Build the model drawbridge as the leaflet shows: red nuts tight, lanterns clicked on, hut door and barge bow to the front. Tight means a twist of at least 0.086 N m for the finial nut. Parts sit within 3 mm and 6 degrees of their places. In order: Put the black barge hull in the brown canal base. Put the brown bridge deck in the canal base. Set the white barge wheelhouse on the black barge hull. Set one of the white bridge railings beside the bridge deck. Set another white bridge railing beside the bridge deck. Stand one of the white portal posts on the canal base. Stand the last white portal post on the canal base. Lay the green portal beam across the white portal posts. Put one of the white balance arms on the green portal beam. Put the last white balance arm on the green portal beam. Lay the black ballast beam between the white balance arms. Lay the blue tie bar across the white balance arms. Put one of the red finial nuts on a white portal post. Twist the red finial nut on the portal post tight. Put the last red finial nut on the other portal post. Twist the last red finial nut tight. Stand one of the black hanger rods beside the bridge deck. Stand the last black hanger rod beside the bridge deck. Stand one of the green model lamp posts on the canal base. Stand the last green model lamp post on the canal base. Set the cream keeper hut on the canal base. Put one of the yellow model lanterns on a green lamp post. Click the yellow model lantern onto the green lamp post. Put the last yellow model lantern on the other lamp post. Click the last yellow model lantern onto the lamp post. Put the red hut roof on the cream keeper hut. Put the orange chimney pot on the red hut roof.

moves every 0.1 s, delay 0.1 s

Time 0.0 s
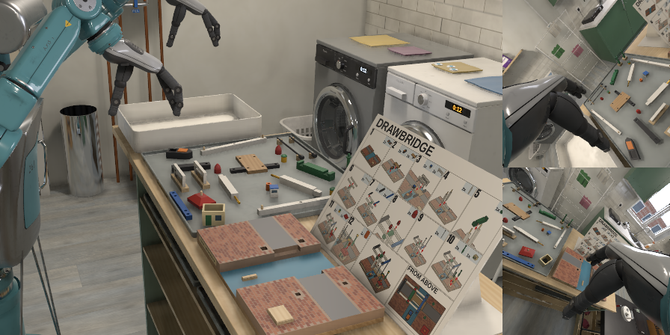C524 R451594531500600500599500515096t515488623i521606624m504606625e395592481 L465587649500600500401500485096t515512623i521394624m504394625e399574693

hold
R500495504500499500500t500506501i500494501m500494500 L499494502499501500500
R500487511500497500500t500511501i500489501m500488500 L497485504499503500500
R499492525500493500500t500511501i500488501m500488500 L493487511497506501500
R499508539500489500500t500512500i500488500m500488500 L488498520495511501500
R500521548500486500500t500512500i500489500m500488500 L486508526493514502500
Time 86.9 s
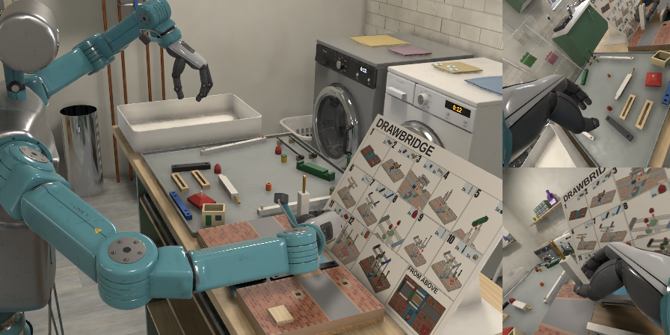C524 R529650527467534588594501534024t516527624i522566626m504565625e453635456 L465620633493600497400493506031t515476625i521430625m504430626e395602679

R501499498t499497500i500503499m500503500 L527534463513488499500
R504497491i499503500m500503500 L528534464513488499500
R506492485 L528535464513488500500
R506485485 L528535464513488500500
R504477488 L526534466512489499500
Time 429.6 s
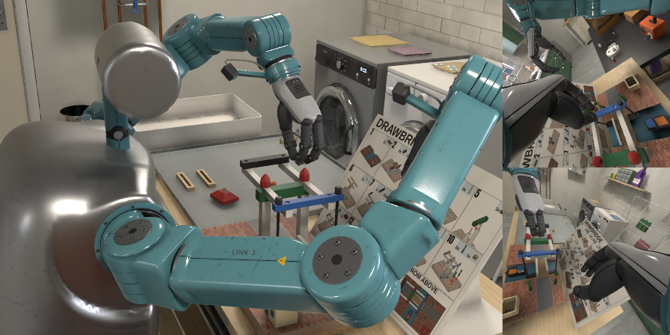C524 R560599464466593515539500592032t515523624i521570625m504570625e528600397 L522607502503600505441497581006t515465624i521446625m504442626e470573582

L498505454500516500500t499490497
L499516461500514500500t499488496m501510495
L500526474500509500500t499490497m501509495
L500533486500505500500i500502499e510512495
L499536494m500509496e506511503
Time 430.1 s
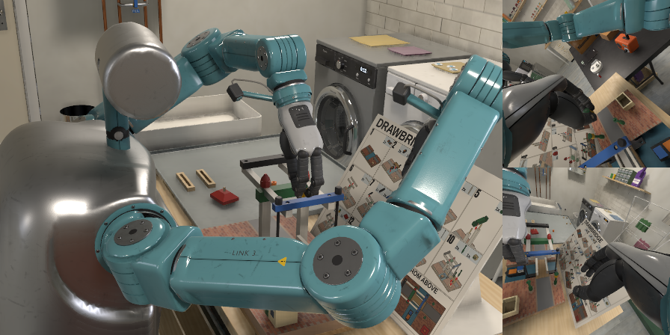C524 R560599463466593515539500592032t515523624i521570625m504570625e528600397 L522614482503600506462496592006t515465624i521446625m505442626e481577566

L499537498e505511505
L500537500e505513507
L501536501499500500500e505512505
L500528501e504510504
L500520500
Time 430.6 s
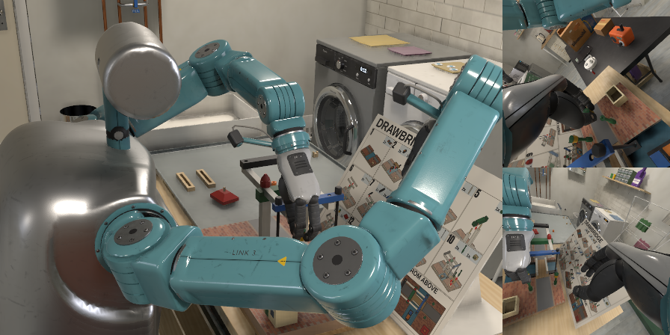C524 R560599463466593515539500592032t515523624i521570625m504570625e528600397 L521634481503600505463497593006t515465624i521446624m504442626e484583568

L500513500
L500509500
L500504500
hold
hold
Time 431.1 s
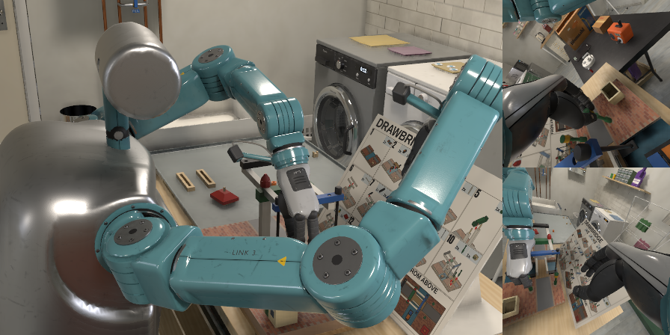C524 R560599463466593515539500592032t515523624i521570625m504570625e528600397 L521639481503600505463497593006t515465624i521446624m504442626e485586568

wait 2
L500501500
L500503500
L500503500
L500503500501500501500
L500504500
L500506500
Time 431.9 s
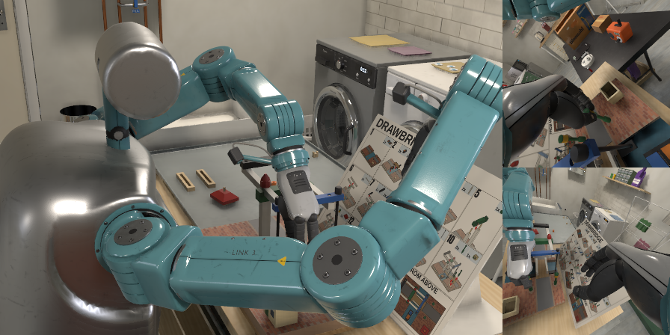C524 R560599464466593515539500592032t515523624i521570625m504570625e528600397 L521640481503600505463496593006t515465624i521446624m504442626e485587568

L500505500
L500504500
L500503500
L500502500
L500501500
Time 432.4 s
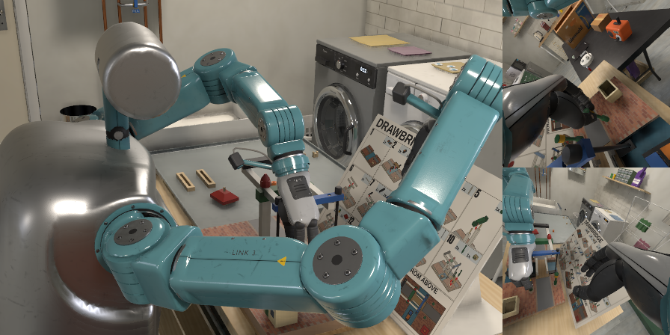C524 R560599463466593515539500592032t515523624i521570625m504570625e528600397 L521643481503600506463496593006t515465624i521446624m504442626e486588568

hold
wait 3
Lt500495499i500501500m500505498
Lt500499500i500501500m500501500
Lt500501500i500499500m500499500
Lt500501500i500498500m500498500
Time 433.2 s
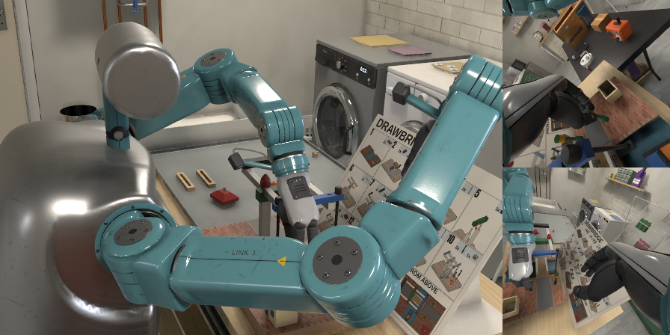C524 R560599463466593515539500592032t515523624i521570625m504570625e528600397 L521643481503600505463496593007t515466625i521446625m504442626e486588568

Lt500502500i500497500m500498500
Lt500503500i500496500m500497500
Lt500506499i500491500m500493499
Lt500504500i500492501m500494500
Li500494501m500497500
